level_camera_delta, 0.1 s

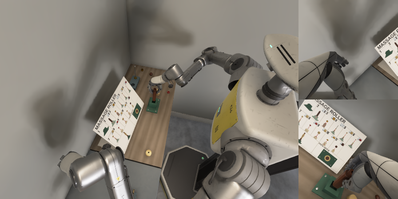R 69 807 679, 0 100 -1, -97 0 23, 19, tips 15 31 134, 26 66 135, 6 66 135, -11 47 60. L -242 643 142, 0 100 0, 92 0 -40, 104, tips 9 10 133, 25 -112 135, 7 -113 135, -11 -113 131. Base. Camera 982, 3 80 60, 100 -4 0

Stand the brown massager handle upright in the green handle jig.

R501502500500500501485t500522493i497489496m500490496r500499500 L500500500500500500500 B500500500
